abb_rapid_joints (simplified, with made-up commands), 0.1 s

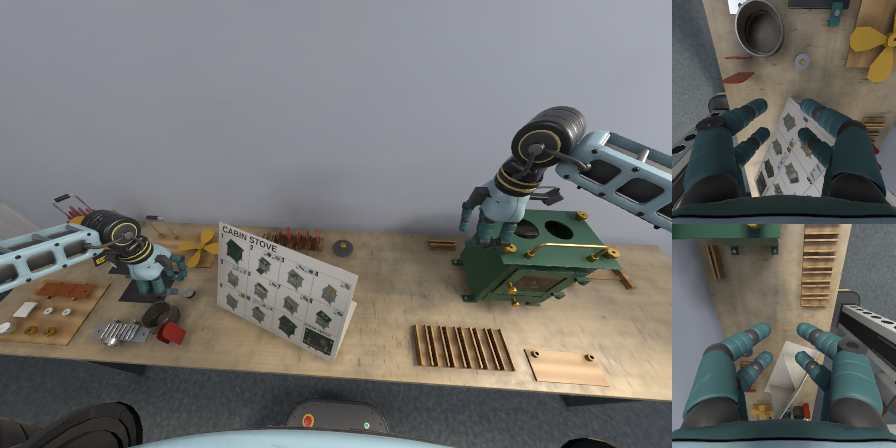R joints 90 63 -85 109 -88 95 46, 453 -268 386, 0 0 -100, -100 0 0, 26, tips 19 -21 131, 19 21 131, -19 21 131, -19 -21 131. L joints 82 83 -110 98 -95 63 16, 396 457 200, 0 0 -100, 100 0 0, 33, tips 19 24 131, 19 -25 131, -19 -24 131, -19 24 131. Torso joints 850. Base. Camera 130 5 786, 64 4 -77, 6 -100 0
T_ROB_R: MoveAbsJ [89.8,62.9,-84.6,109.0,-88.5,94.9,46.0], v10, fine, tool0;
T_ROB_R: g_MoveTo 26.0;
T_ROB_R: Set_thumb [18.7,-21.1,131.2];
T_ROB_R: Set_index [18.6,21.1,131.1];
T_ROB_R: Set_middle [-18.6,20.8,131.2];
T_ROB_R: Set_ring [-18.6,-21.1,131.3];
T_ROB_L: MoveAbsJ [82.2,83.5,-109.6,98.4,-95.3,62.8,16.2], v10, fine, tool0;
T_ROB_L: g_MoveTo 33.0;
T_ROB_L: Set_thumb [18.9,24.3,131.4];
T_ROB_L: Set_index [18.6,-24.9,131.0];
T_ROB_L: Set_middle [-18.6,-24.3,131.1];
T_ROB_L: Set_ring [-18.6,24.5,131.2];
Set_torso [849.8];
Set_base [0.0,0.0,0.0];

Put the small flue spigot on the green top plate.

T_ROB_R: MoveAbsJ [89.8,63.0,-84.5,109.1,-88.5,94.9,46.1], v10, fine, tool0;
T_ROB_R: g_MoveTo 26.3;
T_ROB_R: Set_thumb [18.7,-21.9,130.8];
T_ROB_R: Set_index [18.6,21.8,130.7];
T_ROB_R: Set_middle [-18.6,20.9,131.1];
T_ROB_R: Set_ring [-18.6,-21.4,131.4];
T_ROB_L: MoveAbsJ [80.4,84.5,-110.4,95.5,-94.2,60.0,12.2], v150, fine, tool0;
T_ROB_L: g_MoveTo 44.6;
T_ROB_L: Set_thumb [18.9,34.3,131.4];
T_ROB_L: Set_index [18.6,-34.9,131.0];
T_ROB_L: Set_middle [-18.6,-34.3,131.1];
T_ROB_L: Set_ring [-18.6,34.5,131.2];
